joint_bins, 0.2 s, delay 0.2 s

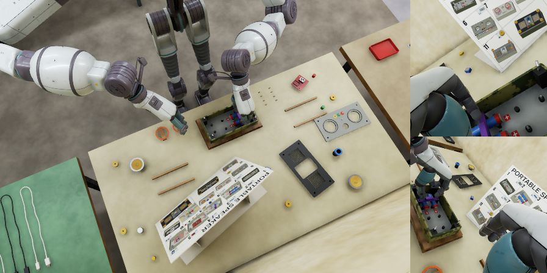R joints 38 77 -47 139 55 -55 28, 440 -236 192, -1 0 -100, 82 57 0, 119, tips 21 -14 152, 30 130 154, 6 130 155. L joints 24 28 -46 127 3 -94 53, 495 49 65, 1 1 -100, -100 -3 -1, 17, tips 22 -32 153, 23 -84 155, 9 -54 92. Torso joints 568. Base. Camera 861 -262 1185, -29 12 -95, 41 91 -1

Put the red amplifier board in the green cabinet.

128 128 128 128 127 127 129 255 128 128 128 128 128 128 128 128 128 130 134 137 139 139 119 125 38 128 128 128 128 128 128 128 128 128 128 128 128 128
